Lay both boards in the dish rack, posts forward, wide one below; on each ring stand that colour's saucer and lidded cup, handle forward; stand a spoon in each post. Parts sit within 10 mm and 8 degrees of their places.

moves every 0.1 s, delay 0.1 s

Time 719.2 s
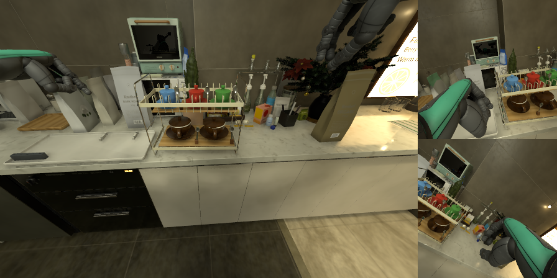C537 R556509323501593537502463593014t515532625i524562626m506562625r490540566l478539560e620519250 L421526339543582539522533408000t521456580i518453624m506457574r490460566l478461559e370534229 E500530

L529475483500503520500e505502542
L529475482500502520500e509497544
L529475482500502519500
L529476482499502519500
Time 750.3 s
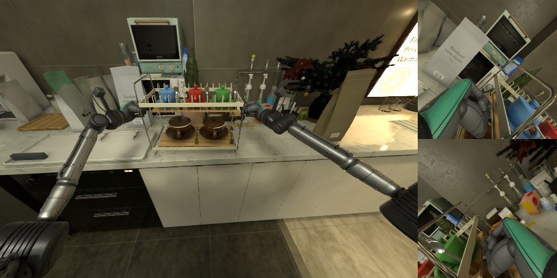C537 R532564398412514546546500589000t521544581i518548625m506543574r490540566l478538560e597565278 L436562398587514547548500412000t521456580i517454624m506457574r490460566l478461559e411584273 E500530

R495500500 L500500500
Ri499502501
hold
Ri499502500
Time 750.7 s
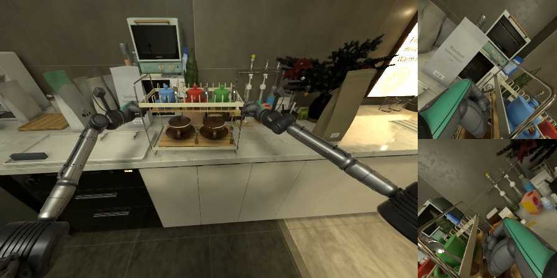C537 R531564398412514546546500589000t521544581i517548625m506543574r490540566l478538560e596565278 L436562398587514547548500412000t521456580i517454624m506457574r490460566l478461559e411584273 E500530

Li500498501
Ri500499500
Ri500499500
hold
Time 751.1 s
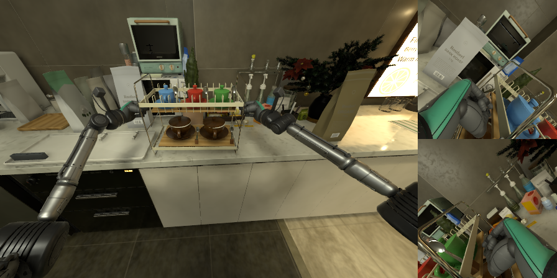C537 R531564398412514546546500589000t521544581i517549625m506543574r490540566l478538560e596565278 L436562398587514547548500412000t521456580i517452625m506457574r490460566l478461559e411584273 E500530

Ri500499500 Li499499500
hold
Li500501500
Ri500499500 Li499497501
Li499498501
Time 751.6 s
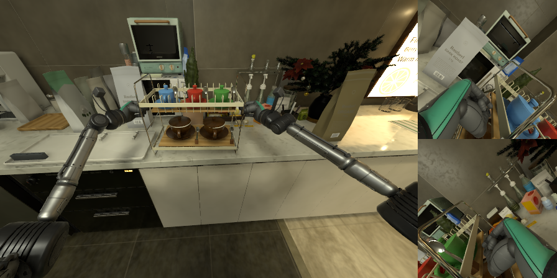C537 R531564398412514545546500589000t521544581i517549625m506543574r490540566l478538560e596565278 L436562398587514547548500412000t521456580i517451625m506457574r490460566l478461559e411584273 E500530

Li500501500
Ri500499500
R504499500 L495500500
R512499499 L487500500i500502499
R523498498 L474499497
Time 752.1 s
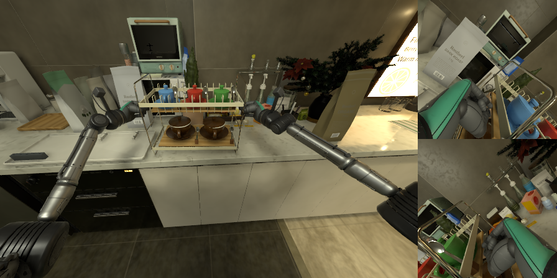C537 R531564398412514545546500589000t521544581i517548624m506543574r490540566l478538560e597565278 L436562398587514547548500412000t521456580i517451625m506457574r490460566l478461559e411584273 E500530

R534497495i500501500 L463497492
R541493489500500498500 L458493484500500502500
R542489481500500496500 L459487476499501506500
R537483471500499492500 L468481468499502511500
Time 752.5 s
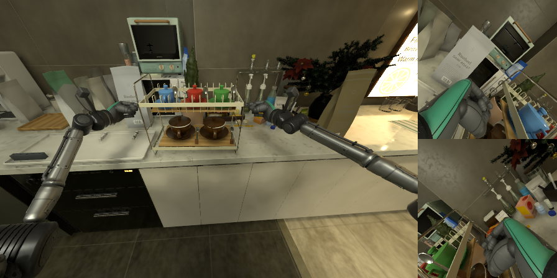C537 R545563395412515545546499589000t521544581i517548624m506543574r490540566l478538560e608553271 L421561394587515547548501412000t521456580i517452624m506457574r490460566l478461559e404582269 E500530

R527476461500499487500 L479475463500502516500
R519471454499498483500 L488474460500502520500
R514469451499498481500 L492472460499502521500
R513468451499498481500 L493473461499503521500
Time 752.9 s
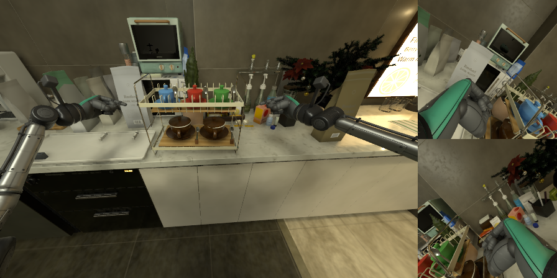C537 R555555382415528545545493589000t521544581i517548624m506543574r490540566l478538560e617545261 L413554381583532545545509411000t521456580i517452624m506457574r490460566l478461559e394580262 E500530

R512470451500498480500 L495473462499503521500e473478477
R510470453500497480500 L499473462499503521500
R507469456500497480500 L503472463499503521500
R504470461499497480500 L508472465499503521500
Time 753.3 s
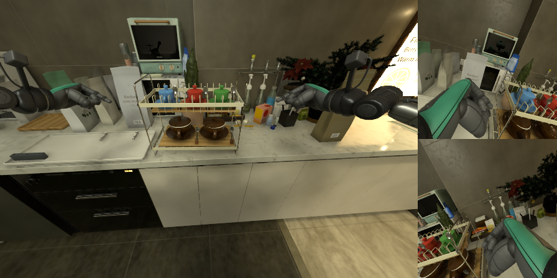C537 R561544363425550543540482590000t521544581i517548624m506543574r490540566l478538560e624538245 L410544366571555543538521410000t521456580i517452624m506457574r490460566l478461559e384572253 E500530

R501471465499498480500 L513472467500503521500
R499472469499498479500 L519472468500503520500
R496473472500498479500 L525472469499503520500
R494474474500498479500 L529471470499502521500
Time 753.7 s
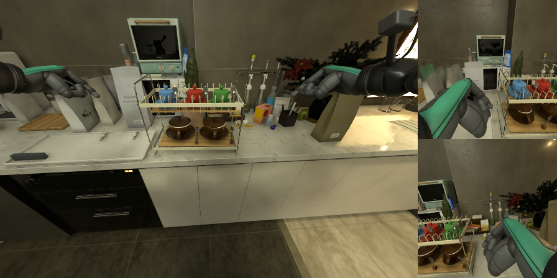C537 R563534348440569541531473591000t521544581i517548624m506543574r490540566l478538560e626536237 L415533352554574541528530409000t521456580i517452624m506457574r490460566l478461559e377562248 E500530

R493475476499498480500 L531471470499502521500
R492476477499498480500 L532471471499502520500
R491477478499498480500 L533471471499503520500
R491477478500498480500 L533472471499503520500
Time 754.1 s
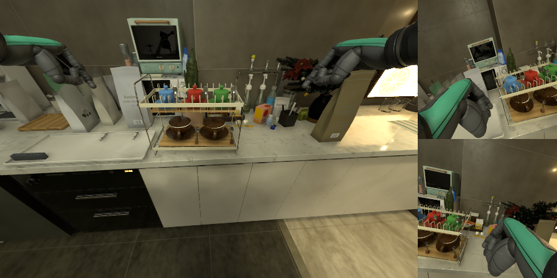C537 R561524339461583539521467592000t521544581i517548624m506543574r490540566l478538560e625533240 L426523340531587539516535408000t521456580i517452624m506457574r490460566l478461559e376550252 E500530

R491476478500498480500 L533472471500503520500
R492477479500499480500 L529475475500502518500
R491478479499499481500 L523480480500502514500e513473521
R492482482499499484500 L513488488499501509500e506479509
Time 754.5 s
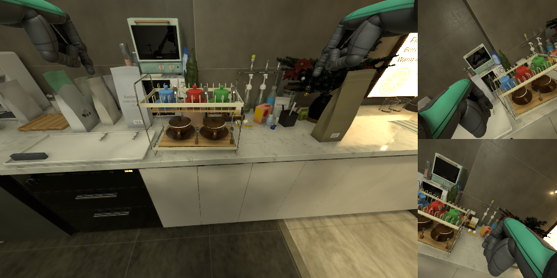C537 R558515330484591538509463592000t521544581i517548624m506543574r490540566l478538560e622528247 L438512328508592538503538407000t521456580i517452624m506457574r490460566l478461559e382541266 E500530

R494486486500499488500 L505494494e501487501
R496492492500499493500 Le500497500
hold
R500499500
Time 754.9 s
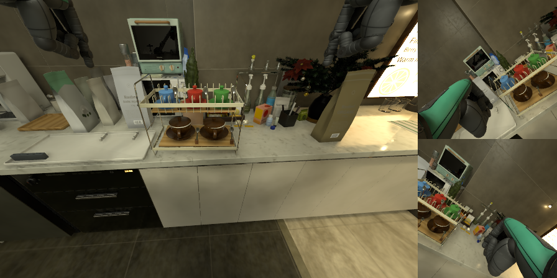C537 R556510324500593538501462593000t521544581i517548624m506543574r490540566l478538560e620523252 L441509325500593537499537407000t521456580i517452624m506457574r490460566l478461559e384536268 E500530

hold
hold
Li500501500
Lt500499508i499493502m500500504r500500501
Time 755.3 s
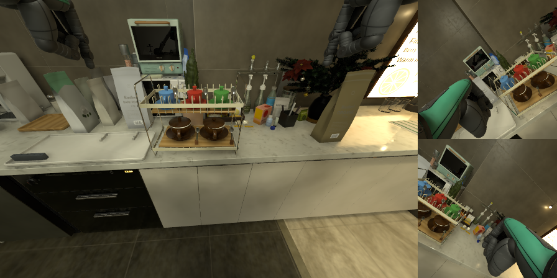C537 R556510324500593538501462593000t521544581i517548624m506543574r490540566l478538560e619523252 L441510325501593537499537407000t521456580i517452624m506457574r490460566l478461559e384536268 E500530

Lt498508529i499473505m499497521r500502513l500502506
L500500500t496532542i501458503m498475542r498488541l500499527
Lt495551532i502458499m499452543r497456552l497475546
Lt497544513i504470496m499444526r497439538l493440536
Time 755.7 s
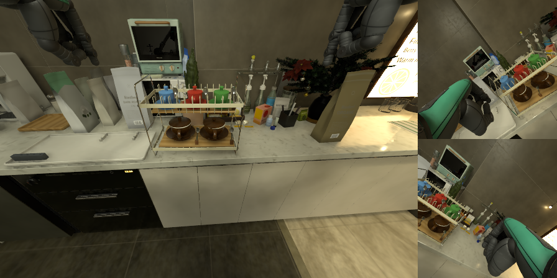C537 R556510324500593538501462593000t521544581i517548624m506543574r490540566l478538560e620523252 L441510325501593537499537407011t518465610i516426629m505452599r490461585l479464570e384536268 E500530

Lt499527500i502483496m500469509r500452513l493441515
Li503492498m500481500r501474500l498462495
Lm500492499r500488498l500485494
Lr500494499
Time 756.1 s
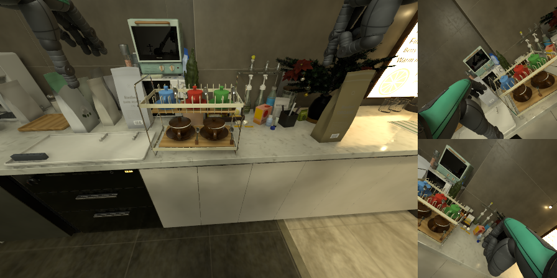C537 R556510324500593538501462593000t521544581i517548624m506543574r490540566l478538560e620523252 L441510325501593537499537407096t515512623i521395625m504397626r488397622l471400604e384536268 E500530

hold
Ri500498500
Rt500501507i499506502m500500504r500500501
Rt498492529i499526505m499505523r500499513l500499505
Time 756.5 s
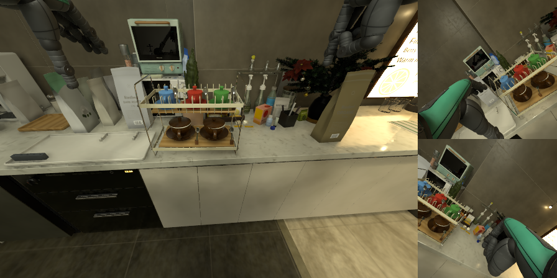C537 R556510324500593538501462593000t521544581i517548624m506543574r490540566l478538560e620523252 L441510325501593537499537407096t515512623i521395625m504394625r488393622l472396602e384536268 E500530

Rt495468542i501544503m498528544r498513540l500501527
Rt495449532i503542499m497552542r497544552l497525546
Rt497456513i505532495m498550524r497560538l493555539
Rt499473500m501532507r500550514l494557516
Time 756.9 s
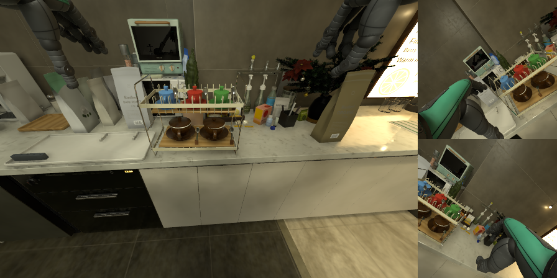C537 R556510324500593538501462593067t516505625i518593628m503582623r487566618l475550601e620523252 L441510325501593537499537407096t515512623i521395625m504394625r488393622l472396602e384536268 E500530

Rt499489498m501517500r501525500l498539495
Rr500511498l501513495
Rl501508496
Rm500501500r500503499
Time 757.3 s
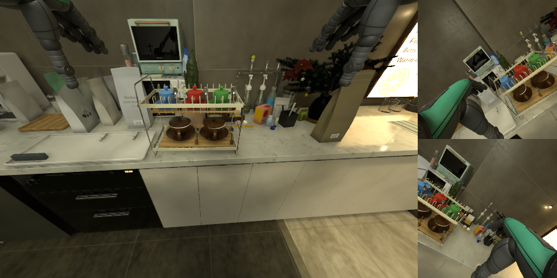C537 R556510324500593538501462593096t515488623i521603625m504606625r487605622l472600605e620523252 L441510325501593537499537407096t515512623i521395625m504394625r488393622l472396602e384536268 E500530

hold
hold
hold
hold
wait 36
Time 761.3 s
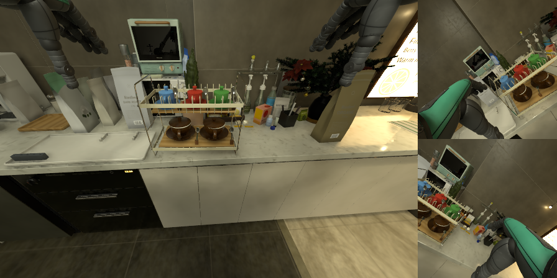C537 R556510324500593538501462593096t515488623i521604625m504606625r488607621l472604602e620523252 L441510325501593537499537407096t515512623i521395625m504394625r488393622l472396602e384536268 E500530

hold
hold
hold
hold
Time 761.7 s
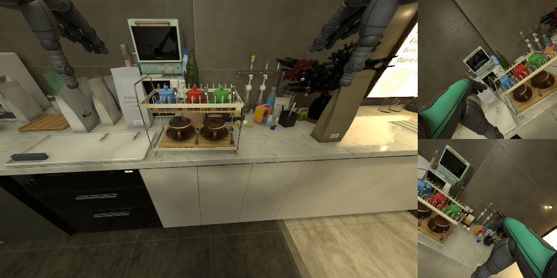C537 R556510324500593538501462593096t515488623i521604625m504606625r488607621l472604602e620523252 L441510325501593537499537407096t515512623i521395625m504394625r488393622l472396602e384536268 E500530

hold
hold
hold
hold
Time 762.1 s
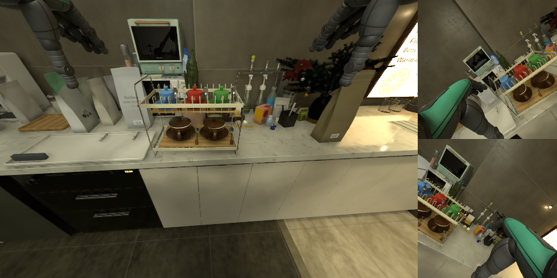C537 R556510324500593538501462593096t515488623i521604625m504606625r488607621l472604602e620523252 L441510325501593537499537407096t515512623i521395625m504394625r488393622l472396602e384536268 E500530

done
